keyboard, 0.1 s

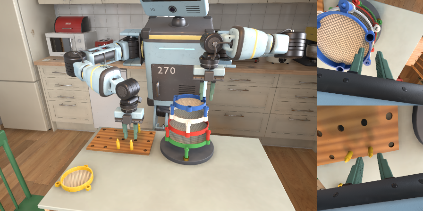R -118 483 757, 0 100 0, 99 0 -13, 30. L 187 315 773, 0 100 0, 99 0 -15, 26. Base. Camera 673, 0 41 91, 100 0 0

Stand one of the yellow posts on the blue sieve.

L> d10 r11 s3
